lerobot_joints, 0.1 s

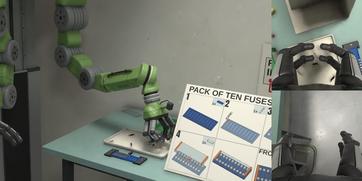R joints 58 -41 38 123 89 -139 93, 321 -320 56, 53 20 -82, 15 -98 -13, 126, tips 18 -74 147, 18 74 147, -18 74 147, -18 -74 147. L joints -4 -4 58 55 34 -103 119, 625 154 37, 40 -5 -92, -13 -99 0, 13, tips 18 15 131, 18 -14 130, -18 -14 131, -18 14 131. Torso joints 652. Base. Camera 1387 -953 590, -61 75 -26, 77 64 4
{"right_j1.pos": 58.3, "right_j2.pos": -40.7, "right_j3.pos": 38.2, "right_j4.pos": 122.6, "right_j5.pos": 89.1, "right_j6.pos": -138.9, "right_j7.pos": 93.5, "right_grip.pos": 100, "right_thumb_x.pos": 18.4, "right_thumb_y.pos": -73.8, "right_thumb_z.pos": 146.7, "right_index_x.pos": 18.4, "right_index_y.pos": 73.7, "right_index_z.pos": 146.7, "right_middle_x.pos": -18.4, "right_middle_y.pos": 73.7, "right_middle_z.pos": 146.7, "right_ring_x.pos": -18.4, "right_ring_y.pos": -73.6, "right_ring_z.pos": 146.7, "left_j1.pos": -3.9, "left_j2.pos": -4.3, "left_j3.pos": 58.4, "left_j4.pos": 55.1, "left_j5.pos": 33.6, "left_j6.pos": -103.1, "left_j7.pos": 118.7, "left_grip.pos": 10, "left_thumb_x.pos": 18.4, "left_thumb_y.pos": 14.8, "left_thumb_z.pos": 130.6, "left_index_x.pos": 18.4, "left_index_y.pos": -13.9, "left_index_z.pos": 130.4, "left_middle_x.pos": -18.4, "left_middle_y.pos": -14.2, "left_middle_z.pos": 130.5, "left_ring_x.pos": -18.4, "left_ring_y.pos": 14.2, "left_ring_z.pos": 130.8, "t1.pos": 652.4, "forward.pos": 0.0, "left.pos": 0.0, "turn_left.pos": 0.0}

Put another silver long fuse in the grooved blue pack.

{"right_j1.pos": 58.3, "right_j2.pos": -40.7, "right_j3.pos": 38.2, "right_j4.pos": 122.6, "right_j5.pos": 89.1, "right_j6.pos": -138.9, "right_j7.pos": 93.5, "right_grip.pos": 100, "right_thumb_x.pos": 18.4, "right_thumb_y.pos": -73.8, "right_thumb_z.pos": 146.7, "right_index_x.pos": 18.4, "right_index_y.pos": 73.6, "right_index_z.pos": 146.7, "right_middle_x.pos": -18.4, "right_middle_y.pos": 73.6, "right_middle_z.pos": 146.7, "right_ring_x.pos": -18.4, "right_ring_y.pos": -73.6, "right_ring_z.pos": 146.7, "left_j1.pos": -3.9, "left_j2.pos": -4.0, "left_j3.pos": 57.5, "left_j4.pos": 54.6, "left_j5.pos": 32.4, "left_j6.pos": -101.8, "left_j7.pos": 119.6, "left_grip.pos": 10, "left_thumb_x.pos": 18.4, "left_thumb_y.pos": 14.8, "left_thumb_z.pos": 130.7, "left_index_x.pos": 18.4, "left_index_y.pos": -13.8, "left_index_z.pos": 130.4, "left_middle_x.pos": -18.4, "left_middle_y.pos": -13.8, "left_middle_z.pos": 130.6, "left_ring_x.pos": -18.4, "left_ring_y.pos": 13.8, "left_ring_z.pos": 130.9, "t1.pos": 652.4, "forward.pos": 0.2, "left.pos": 0.1, "turn_left.pos": 0.0}
